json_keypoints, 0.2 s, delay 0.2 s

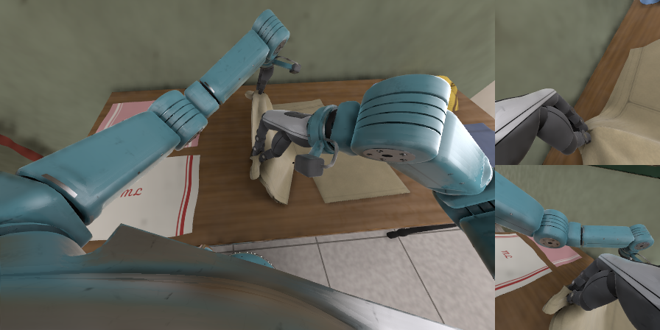R 364 47 1008, -12 32 -94, 77 62 12, 0, tips 15 39 124, 22 51 126, 7 52 125. L 699 115 938, -1 17 -98, -100 -8 0, 0, tips 16 -28 124, 21 -42 123, 5 -41 122. Base. Head 15 58. Camera 156 21 1294, 51 13 -85, 26 -97 0
{"right": {"points": [377.5, 8.2, 1120.5, 355.8, 40.3, 1006.5, 371.3, 52.8, 1008.8], "thumb": [15.2, 38.9, 124.5], "index": [22.1, 51.3, 126.0], "middle": [6.5, 52.1, 124.7]}, "left": {"points": [700.7, 94.3, 1056.1, 689.5, 114.2, 937.9, 709.4, 115.8, 938.0], "thumb": [16.2, -28.5, 123.8], "index": [20.6, -42.1, 122.6], "middle": [4.9, -40.6, 121.7]}, "base": [0.0, 0.0, 0.000], "head": [0.262, 1.013]}

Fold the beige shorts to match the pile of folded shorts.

{"right": {"points": [377.8, 5.2, 1120.5, 356.0, 37.6, 1006.7, 371.5, 50.1, 1009.0], "thumb": [20.7, 76.8, 103.1], "index": [17.6, 23.5, 111.0], "middle": [4.7, 39.9, 117.7]}, "left": {"points": [701.3, 91.5, 1056.0, 690.1, 111.7, 937.8, 710.1, 113.3, 937.9], "thumb": [19.3, -65.9, 106.7], "index": [17.1, -22.6, 110.3], "middle": [5.1, -34.0, 117.5]}, "base": [27.1, -76.1, -0.002]}
